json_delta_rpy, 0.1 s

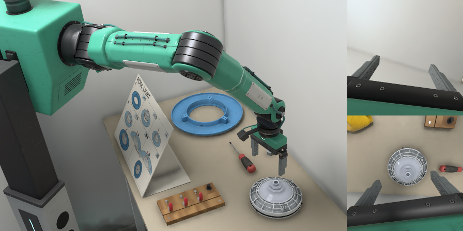R 206 -731 206, 0 0 -100, 47 88 0, 110. L 413 -59 407, 57 -78 27, 14 -23 -96, 110. Base. Camera -864 -1083 1202, 69 44 -58, 47 -88 -10

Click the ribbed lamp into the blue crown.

{"right": {"position": {"x": 6.5, "y": -2.7, "z": -13.1}, "rotation": {"roll": 0.0, "pitch": 0.0, "yaw": 4.5}, "grip": 0.64}}
